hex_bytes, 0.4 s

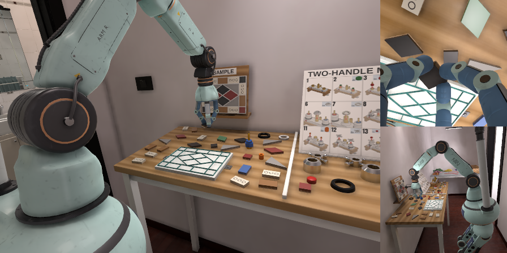R 50 247 815, 0 100 1, 82 1 -58, 15, tips 0 -22 146, 3 2 145, -19 11 145. Base. Camera 348, -3 30 95, 99 11 0

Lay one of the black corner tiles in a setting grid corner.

6BE9D47F57FC803AB9FF18008008008008008008008008008047FB800
